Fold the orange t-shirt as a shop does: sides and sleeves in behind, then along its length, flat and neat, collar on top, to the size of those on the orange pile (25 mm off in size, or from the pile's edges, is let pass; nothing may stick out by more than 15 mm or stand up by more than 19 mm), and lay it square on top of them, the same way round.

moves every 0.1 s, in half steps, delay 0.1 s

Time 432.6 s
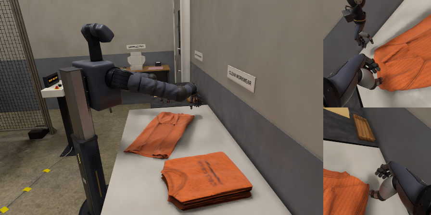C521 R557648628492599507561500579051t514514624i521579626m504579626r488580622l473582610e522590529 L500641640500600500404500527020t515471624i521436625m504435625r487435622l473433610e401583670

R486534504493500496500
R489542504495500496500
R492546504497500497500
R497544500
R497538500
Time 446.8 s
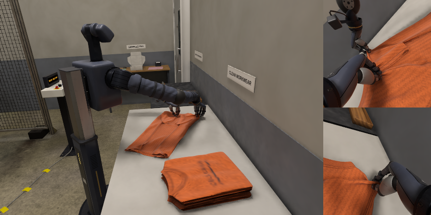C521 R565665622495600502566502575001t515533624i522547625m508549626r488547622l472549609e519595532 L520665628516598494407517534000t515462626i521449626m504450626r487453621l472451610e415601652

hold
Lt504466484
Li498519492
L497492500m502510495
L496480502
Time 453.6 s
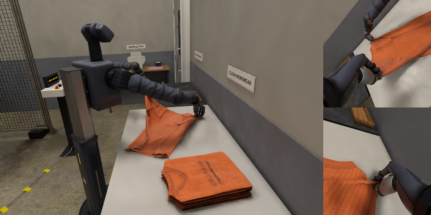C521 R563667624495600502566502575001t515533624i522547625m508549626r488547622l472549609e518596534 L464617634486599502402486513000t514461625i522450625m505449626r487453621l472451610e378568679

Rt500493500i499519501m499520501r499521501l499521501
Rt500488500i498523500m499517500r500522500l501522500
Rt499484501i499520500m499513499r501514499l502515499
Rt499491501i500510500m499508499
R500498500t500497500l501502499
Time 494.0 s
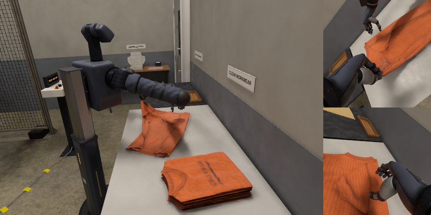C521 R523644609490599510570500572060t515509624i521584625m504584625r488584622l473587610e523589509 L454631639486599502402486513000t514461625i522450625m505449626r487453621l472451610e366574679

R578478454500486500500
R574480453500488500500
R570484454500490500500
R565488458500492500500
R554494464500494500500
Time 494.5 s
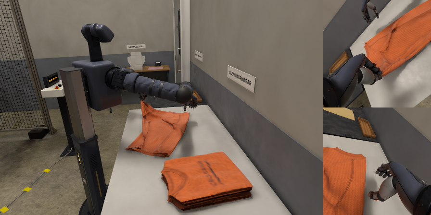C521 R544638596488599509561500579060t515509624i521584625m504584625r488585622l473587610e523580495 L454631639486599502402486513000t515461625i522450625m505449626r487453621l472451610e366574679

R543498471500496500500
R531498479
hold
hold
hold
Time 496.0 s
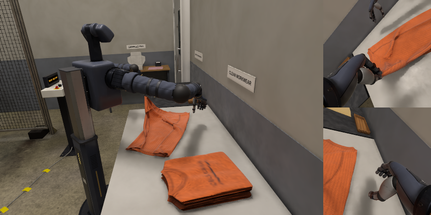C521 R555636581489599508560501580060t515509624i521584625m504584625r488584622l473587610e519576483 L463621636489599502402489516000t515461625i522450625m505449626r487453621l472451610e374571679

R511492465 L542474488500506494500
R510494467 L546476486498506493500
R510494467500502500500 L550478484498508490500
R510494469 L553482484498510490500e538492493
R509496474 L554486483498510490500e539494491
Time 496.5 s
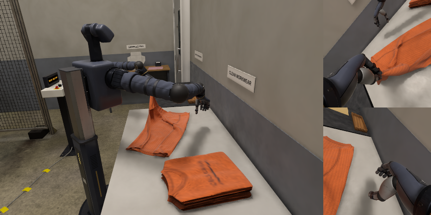C521 R558634571489599508561500579060t515509624i521584625m504584625r488584622l473587610e516573476 L475614633495600501403495523000t515461625i522450625m505449626r487453621l472451610e384569678

R507496480 L555494481498510490500
R504496483 L555502481498510490500
R502498491 L555508484498510490500
L555512484498510490500
L555516484496510492500
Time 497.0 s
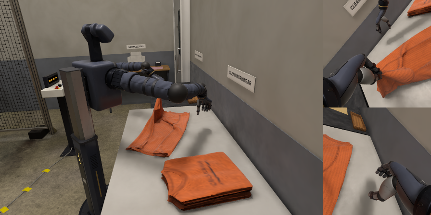C521 R560633566489599508561500579060t515509624i521584625m504584625r488584622l473587610e515571473 L493613627504600499406505533000t515461625i522450625m505449626r487453621l472451610e396571674

L554518483496510492500
L551520483498508493500
R500500500501502498500 L550524484498508493500
L547526485498508493500
R498500499500500500500 L543526486498506493500
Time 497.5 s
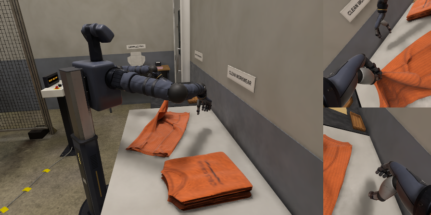C521 R560633566489599508562500579060t515509624i521584625m504584625r488585622l473587610e515571473 L506618623510599495409511541000t515461625i522451625m505449626r487453621l472451610e407577668

L540526487497506495500
L539526488498506496500
L535526490500504497500
L530524489498502496500e527510478
L526524491498502496500
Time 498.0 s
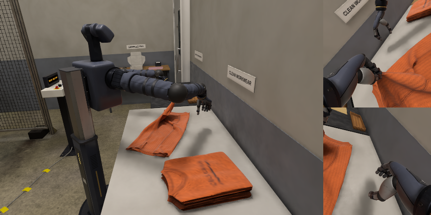C521 R560633566489599508562500579060t515509624i521584625m504584625r488584622l473587610e515571473 L519627619513599493413515546000t515460625i522451625m505449626r487453621l472451610e416582661

L522522492500504497500
L518520494
L515516494
L508508496
hold
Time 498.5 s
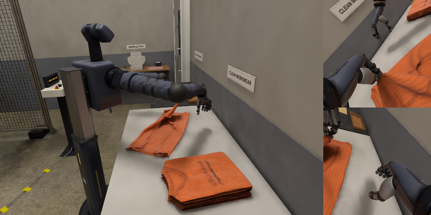C521 R560633566489599508562500579060t515509624i521584625m504584625r488584622l473587610e515571473 L524632617515599492414517548000t513459625i521452625m505448627r487453621l472451610e421585656

hold
hold
L500500500
hold
L500500500
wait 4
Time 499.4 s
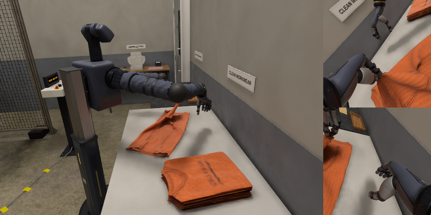C521 R560633566489599508562500579060t515509624i521584625m504584625r488584622l473587610e515571473 L524632617515599492414517548000t513459625i521452625m505448627r487453621l472451610e421585656

L501500498
L508506496498502499500
L515512494
L522520492500504500500
L525524489
L525530489501504498500
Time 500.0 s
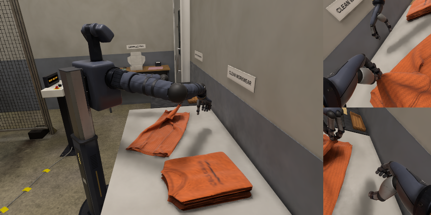C521 R560633566489599508562500579060t515509624i521584625m504584625r488585622l473587610e515571473 L527635616515598491415517549000t513459625i521452625m505448627r487453621l472451610e424587652

L524536494
L518544497500502500500e521512468
L517548499500504500500e521504468
L513550500
L508550499
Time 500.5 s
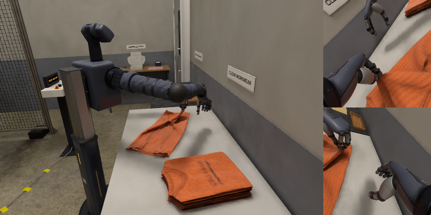C521 R560633566489599508562500579060t515509624i521584625m504584625r488584622l473587610e515571473 L534647614515598491417517552000t513459625i521452625m505448627r487453621l472451610e430591643

L503550500
L499546502
L497542503
L497538503
L497532503
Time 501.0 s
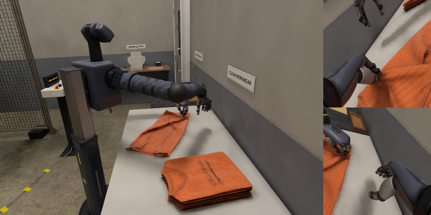C521 R560633566489599508562500579060t515509624i521584625m504584625r488584622l473587610e515571473 L534660615515598491417517552000t513459625i521452625m505448627r487453621l472451610e432597635

L497524503
L497512503
hold
hold
L497488500
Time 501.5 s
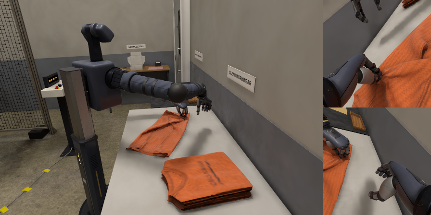C521 R560633566489599508562500579060t515509624i521584625m504584625r488585622l473587610e515571473 L534664615515598491417518552000t513459625i521452625m505448627r487453621l472451610e432599632

L494474500
L493464502
L492460504
L488456505e486474541
L482452506
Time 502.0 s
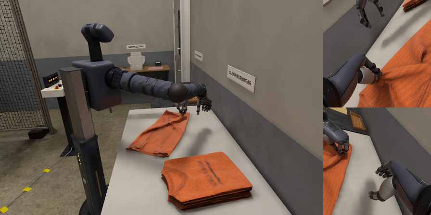C521 R560633566489599508562500579060t515509624i521584625m504584625r488584622l473587610e515571473 L533657615515598491417518552000t513459625i521452625m505448627r487453621l472451610e430597639

L476450506499498502500
L474448506
L471448510500496500500
L466448513500496500500
L457448514499496502500
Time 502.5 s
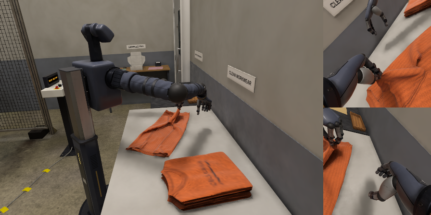C521 R560633566489599508562500579060t515509624i521584625m504584625r488585622l473587610e515571473 L525642618515598492415517550000t513459625i521452625m505448627r487453621l472451610e423589652

L450448516500494503500
L445452519502492504500e457460548
L442456519502492504500e455462543
L442462519500492506500e452470538
L441468521500492506500e453472534
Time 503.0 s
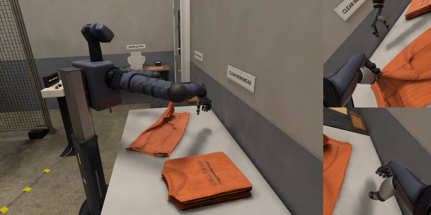C521 R560633566489599508561500579060t515509624i521584625m504584625r488585622l473587610e515571473 L511629622513599494412515544000t513459625i521452625m505448627r487453621l472451610e411580665

L439470519500492506500e453472531
L439472519502492507500e453472528
L439478519504492508500
L439484519504492508500
L444492520504492508500
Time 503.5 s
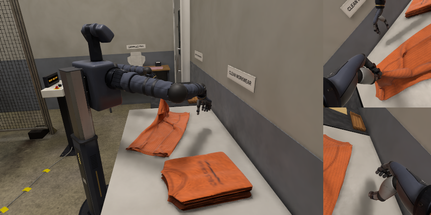C521 R560633566489599508561500579060t515509624i521584625m504584625r488584622l473587610e515571473 L493621628508600497408509537000t513459625i521452625m505448627r487453621l472451610e397572674

L448500519502492510500
L453508518502492510500
L457512516502494507500
L463516513502496507500
L468518513502496507500
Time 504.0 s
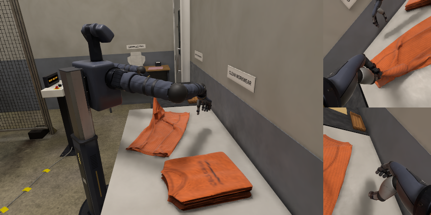C521 R560633566489599508562500579060t515509624i521584625m504584625r488584622l473587610e515571473 L480623633501600500405501531000t513459625i521452625m505448627r487453621l472451610e386570678

L474518512502496507500
L479514509500496506500
L497504500
L516492493500502497500e515492497
L530486489500504494500
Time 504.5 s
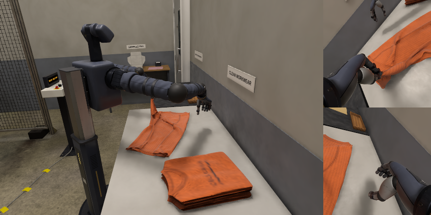C521 R560633566489599508562500579060t515509624i521584625m504584625r488584622l473587610e515571473 L475626635497600500404497528000t513459625i521453625m505448627r487453621l472451610e382571678

L537488487498504496500
L543490484498504493500
L548492483498506493500
L551494483498506493500
L552498481498506493500
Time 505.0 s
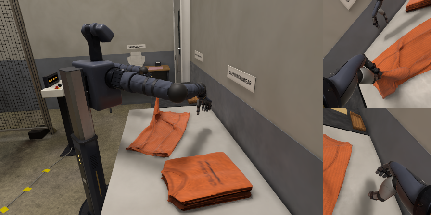C521 R560633566489599508562500579060t515509624i521584625m504584625r488584622l473587610e515571473 L487623631503600499406503533000t513459625i521453625m505448627r487453621l472451610e391571676

L554508480496508492500
L556516480496508492500
L556524480498508493500e546518476
L554532480498510493500e542520475
L550534482498508493500
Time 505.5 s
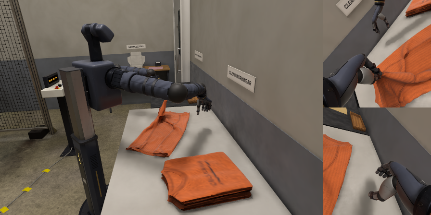C521 R560633566489599508562500579060t515509624i521584625m504584625r488585622l473587610e515571473 L503627625509600496409510540000t513459625i521453625m505448627r487453621l472451610e403575671

L545534483498506493500
L541534485498506493500
L536534486498506493500
L532534487498506496500
L527532489498504496500
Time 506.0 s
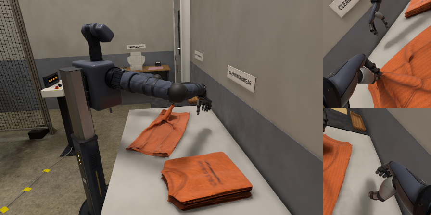C521 R560633566489599508562500579060t515509624i521584625m504584625r488584622l473587610e515571473 L514636621513599493412515545000t513459625i521453625m505448627r487453621l472451610e413583663

L522528492498504496500
L515522494
L508512496
hold
hold
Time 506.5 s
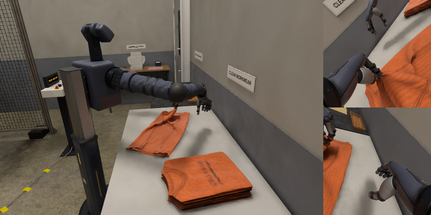C521 R560633566489599508562500579060t515509624i521584625m504584625r488584622l473587610e515571473 L520643619515598491414517548000t513459625i521453625m505448627r487453621l472451610e417588658

hold
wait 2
L506510500500502500500
L513522498
L515534494501504498500
L518542494501504498500
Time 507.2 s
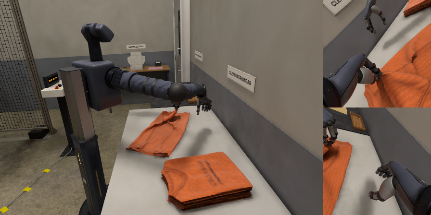C521 R560633566489599508562500579060t515509624i521584625m504584625r488584622l473587610e515571473 L521645619515598491414517548000t513459625i521453625m505448627r487453621l472451610e418590656

L517546496500504500500
L513550500500504500500
L509550502e512524473
L507546501501502498500e511520475
L504538501e508518478
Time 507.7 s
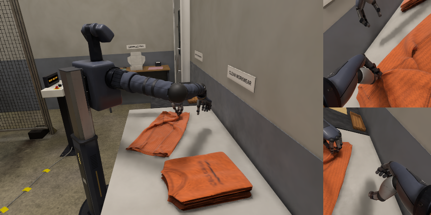C521 R560633566489599508562500579060t515509624i521584625m504584625r488584622l473587610e515571473 L525659618515598491416517552000t513459625i521453625m505448627r487453621l472451610e423597648

L503528500
L498518499
L500506500500500500500
L499500502
hold
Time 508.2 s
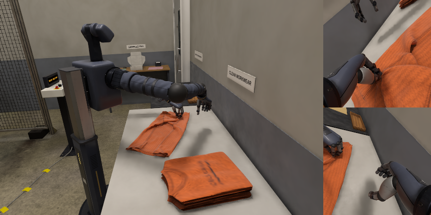C521 R560633566489599508562500579060t515509624i521584625m504584625r488584622l473587610e515571473 L526665618515598491417517552000t513459625i521453625m505448627r487453621l472451610e424601644

hold
hold
L503500500t505474488i498511495m500509495r500497501l500498500
L504500501t504492496i500497500m499498498r500492500l498489501
Lt503512500i501485502m500492498r500482501l499482501
Lt504518501i502482501m500487499r500481500l500481500
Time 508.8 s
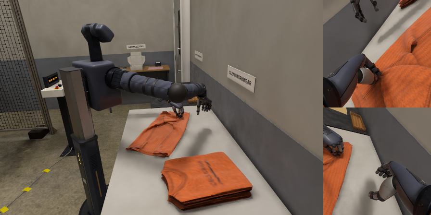C521 R560633566489599508562500579060t515509624i521584625m504584625r488584622l473587610e515571473 L526665618515598491416517552000t512457624i520450625m504444627r487448621l471445610e424600643

Lt501522501i501483500m500488498l501489499
Lt500511500i500489499m500490500r500493500l502494499
Lt500503500i500495500l501497499
L501496498t500499500i500498500m500498501
L504484498499500502500
